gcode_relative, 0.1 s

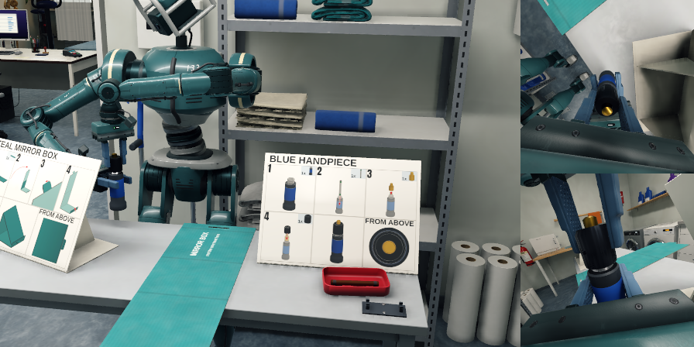R 432 -83 147, 43 90 1, 90 -43 0, 42. L 425 -101 209, 0 0 -100, 70 -71 0, 39. Base. Camera 2029 548 745, -94 -13 -32, -14 99 1

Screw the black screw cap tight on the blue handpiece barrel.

T1 G91 G1 X0.0 Y0.0 Z0.0 A0.0 B0.0 C0.0 S31.7
T2 G91 G1 X0.0 Y0.0 Z0.0 A0.0 B-0.2 C-11.4 S0.0
